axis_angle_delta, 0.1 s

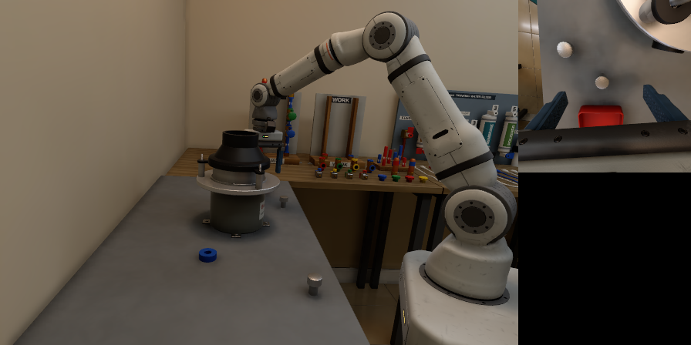R 596 -205 926, 0 0 -100, 80 61 0, 104. Camera 268 748 1175, 32 -91 -25, -94 -34 6

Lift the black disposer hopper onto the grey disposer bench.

position: -0.1 2.3 5.9; rotation: 0.00 0.00 -1.00 20.0
